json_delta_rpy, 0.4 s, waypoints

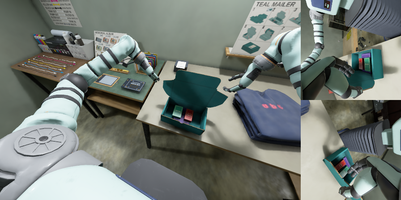R 588 -136 1075, 45 44 -77, -89 12 -45, 36, tips 13 15 105, 18 64 105, 3 64 105. L 536 223 1045, 44 -25 -86, 54 84 3, 36, tips 13 -15 104, 18 -64 105, 3 -64 105. Base. Head 25 45. Camera 115 36 1398, 57 30 -76, 42 -91 -4

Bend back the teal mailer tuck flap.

{"right": {"position": {"x": 3.7, "y": 54.2, "z": -1.3}, "rotation": {"roll": -0.6, "pitch": -1.2, "yaw": 2.0}, "thumb": {"thumb_x": 0.4, "thumb_y": -0.7, "thumb_z": 0.0}, "index": {"index_x": 0.0, "index_y": -0.5, "index_z": 0.0}, "middle": {"middle_x": 0.0, "middle_y": -0.8, "middle_z": 0.0}}, "left": {"position": {"x": 15.0, "y": -8.5, "z": 6.2}, "rotation": {"roll": 5.1, "pitch": -5.9, "yaw": -15.1}, "thumb": {"thumb_x": 0.1, "thumb_y": 0.9, "thumb_z": 0.2}, "index": {"index_x": 0.0, "index_y": 0.3, "index_z": 0.2}, "middle": {"middle_x": 0.0, "middle_y": -0.1, "middle_z": 0.0}}, "base": {"forward": 0.0, "left": -0.3, "turn_left": 0.0}}
